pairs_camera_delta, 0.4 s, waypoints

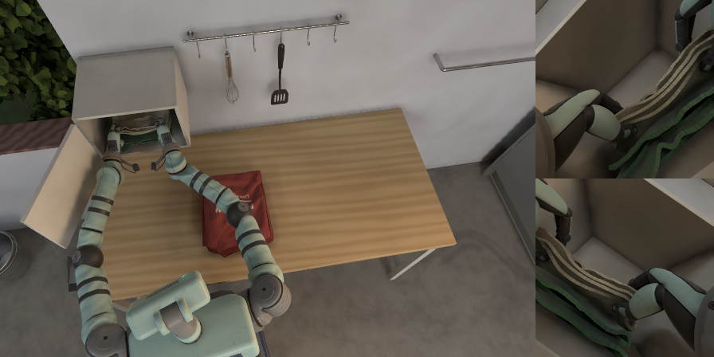R -413 -200 1412, -40 -46 80, -8 -85 -53, 5, tips 14 31 104, 18 49 106, 4 49 105. L -551 -180 1401, -3 -52 85, 8 85 52, 5, tips 14 -30 104, 16 -47 105, 3 -49 105. Base. Camera 2335, 0 -46 -89

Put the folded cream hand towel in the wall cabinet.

R: position x=-1 y=-4 z=-4 rotation rx=+0.0 ry=+0.0 rz=-0.1 grip=+14 thumb thumb_x=-2 thumb_y=-7 thumb_z=+0 index index_x=+0 index_y=+6 index_z=-1 middle middle_x=+0 middle_y=+7 middle_z=+0 | L: position x=+0 y=-4 z=-3 rotation rx=-0.1 ry=+0.1 rz=+0.0 grip=+15 thumb thumb_x=-1 thumb_y=+7 thumb_z=+0 index index_x=+3 index_y=-8 index_z=+0 middle middle_x=+1 middle_y=-7 middle_z=+0 | base forward=+0 left=+0 turn_left=+0.0
